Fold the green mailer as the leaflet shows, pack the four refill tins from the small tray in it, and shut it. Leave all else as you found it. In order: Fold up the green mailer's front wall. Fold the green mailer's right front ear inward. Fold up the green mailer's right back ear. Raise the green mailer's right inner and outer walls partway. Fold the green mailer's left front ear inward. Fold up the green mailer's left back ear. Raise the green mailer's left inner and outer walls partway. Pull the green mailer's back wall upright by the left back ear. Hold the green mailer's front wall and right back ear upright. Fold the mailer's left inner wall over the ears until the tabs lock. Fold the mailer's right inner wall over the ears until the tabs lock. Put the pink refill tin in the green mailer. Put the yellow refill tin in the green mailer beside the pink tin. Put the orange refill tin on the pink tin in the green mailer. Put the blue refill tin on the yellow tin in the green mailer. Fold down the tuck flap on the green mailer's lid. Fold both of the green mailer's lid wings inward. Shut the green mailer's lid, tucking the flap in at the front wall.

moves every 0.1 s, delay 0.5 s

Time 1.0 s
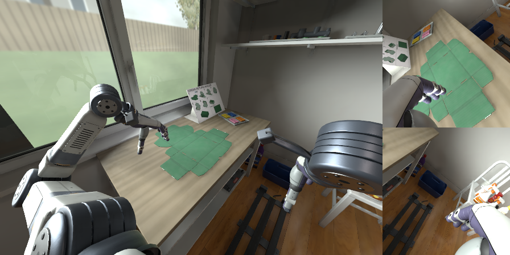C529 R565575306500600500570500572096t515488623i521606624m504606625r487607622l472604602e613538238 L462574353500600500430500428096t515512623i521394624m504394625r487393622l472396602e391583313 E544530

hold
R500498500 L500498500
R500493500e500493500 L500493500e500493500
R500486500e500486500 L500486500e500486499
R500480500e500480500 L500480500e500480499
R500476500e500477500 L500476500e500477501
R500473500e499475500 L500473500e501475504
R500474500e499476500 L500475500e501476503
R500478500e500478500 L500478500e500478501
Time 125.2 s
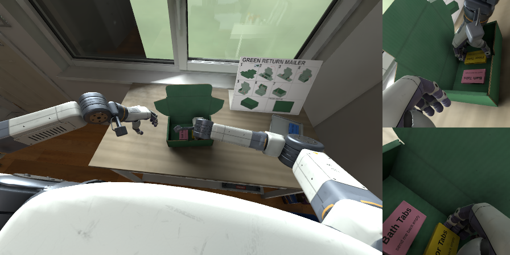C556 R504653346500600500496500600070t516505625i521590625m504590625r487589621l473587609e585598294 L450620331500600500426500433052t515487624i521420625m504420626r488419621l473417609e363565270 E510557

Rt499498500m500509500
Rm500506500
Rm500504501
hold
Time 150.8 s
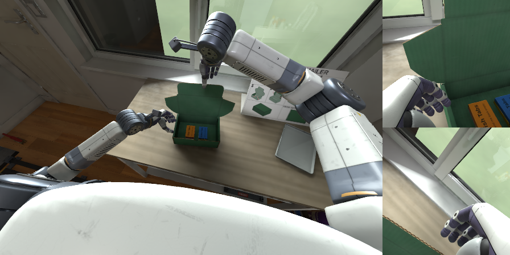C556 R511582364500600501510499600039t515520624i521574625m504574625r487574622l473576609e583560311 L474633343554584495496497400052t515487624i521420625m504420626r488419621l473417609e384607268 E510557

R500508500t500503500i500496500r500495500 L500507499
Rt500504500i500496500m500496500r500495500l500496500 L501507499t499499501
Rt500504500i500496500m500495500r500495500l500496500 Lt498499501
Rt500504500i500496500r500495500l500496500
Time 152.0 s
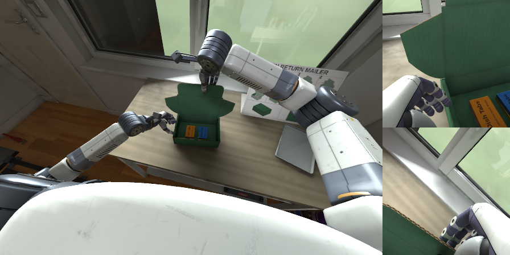C556 R511591364500600499510501600008t515534624i521558625m504557625r487555622l472558609e584565311 L474637344555584494495497400052t517487625i521420625m504420626r488419621l473417609e384607268 E510557

Rt504530486i499488493m500494496r501495498 Lt494499499
R500500500502500500500 Lt494499499
R499501494513501499500i499486494m501492497l501499500
R498503487524501497500m501492496r501494497
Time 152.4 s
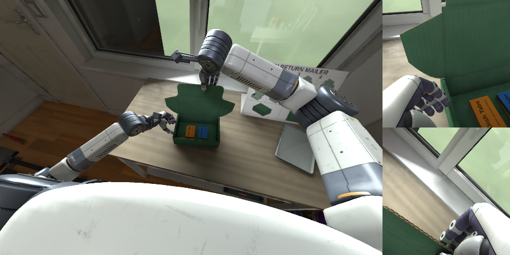C556 R511591364500600499510501600001t515536625i521553626m504552626r487552622l472553609e584565311 L474637344555584494495496400052t517487625i520419625m504420626r488419621l473417609e384607268 E510557

R498505482530500497500l501498499e513510492 Lt495499500
R498508483531500497500t504527487l501497499e509511493 Li500500499
R498511484532501497500e504513495
R498515486531501497500e499516496
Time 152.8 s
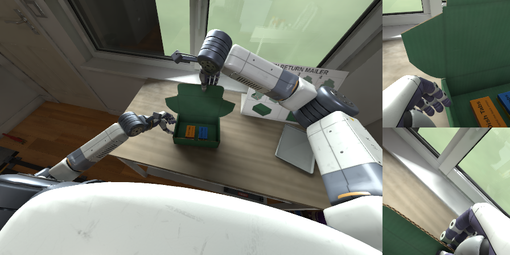C556 R511591364500600499510500600000t515540623i521552624m503552625r487552622l472552609e584565311 L474637344555584495495497400052t515487624i521420626m504420626r488419621l473417609e384607267 E510557

R498518488531501497500e495520496 Lt495500500
R499522491531501497500r501494497l503494498e492520497 Lt495501500
R499525494531501497500t504527487r501495498l502495499e491529494
R499525497531501498500e492542486
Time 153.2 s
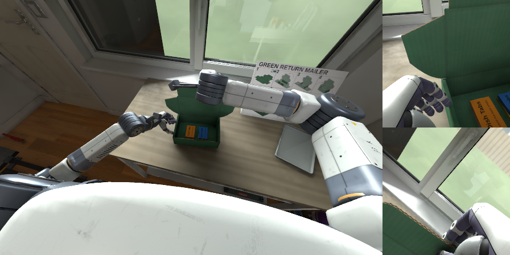C556 R511591359504592538508462592000t515540623i519552625m503552625r487552622l471553610e589568308 L474637344555584495495497400052t515486624i521420626m504420626r488419621l473417609e384608268 E510557

R499525498531501498500e493550479 Lt495502500
R500524500531500497500e493549475
R500524502531500497500e491546474
R500523503529500497500t503521491i501488495m501494497r501496498l500498499e487541475
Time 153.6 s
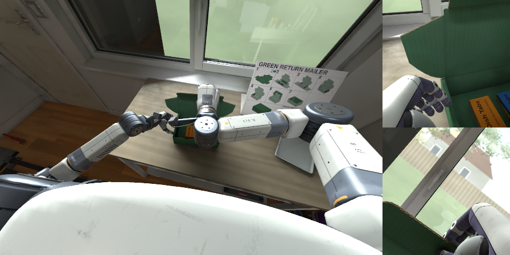C556 R510594354508565576506424565000t514540623i518552625m503552625r487553622l472554610e588574307 L474637344555584494495497400050t515485624i521420625m504420626r488419621l473417609e384608268 E510557

R499515498518500498500t501507497i501496498m500498499r500499500l500499500e491528481
R499507493t500499500i500501500m500501500r500501500l500502500e498516486
R499505494499499501500t500497500i499503500m500503500r500503500e501510489
R499508498496500501500t500499500i499501500m500501500r500501500e501509491 Lt496502500
